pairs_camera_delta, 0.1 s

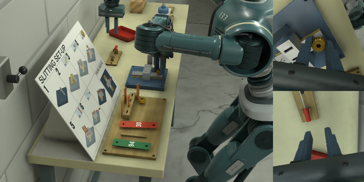R -113 -277 1970, -2 86 52, -99 -10 13, 25. L 94 -86 1769, -1 86 51, 59 42 -69, 26. Base. Camera 891, 1 -86 -52

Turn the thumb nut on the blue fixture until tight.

R: position x=+0 y=+0 z=+0 | L: position x=+1 y=+1 z=+1 rotation rx=-0.2 ry=+23.5 rz=+14.4 grip=-6 | base forward=+0 left=+0 turn_left=+0.0
